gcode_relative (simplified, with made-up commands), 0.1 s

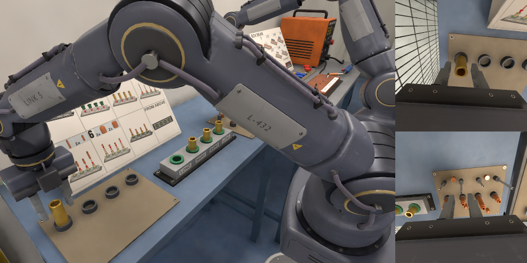R 549 -206 142, 0 0 -100, 0 -100 0, 26. L 529 491 60, 0 0 -100, 0 -100 0, 40. Base. Camera 73 574 448, 55 -67 -50, -77 -64 0

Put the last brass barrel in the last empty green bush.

T2 G91 G1 X0.0 Y0.0 Z0.0 A0.0 B0.0 C0.0 S13.5
